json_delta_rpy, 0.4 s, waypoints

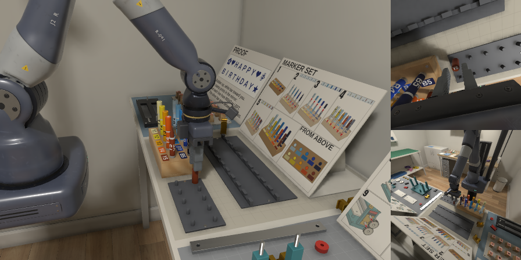R 441 -37 64, 0 -1 -100, -1 -100 1, 26. Base. Camera 247 -653 441, 27 87 -41, 96 -29 2

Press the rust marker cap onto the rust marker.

{"arm": {"position": {"x": 0.3, "y": 0.7, "z": -33.7}, "rotation": {"roll": 0.2, "pitch": 0.3, "yaw": 0.4}}, "base": {"forward": 0.0, "left": -0.1, "turn_left": 0.0}}
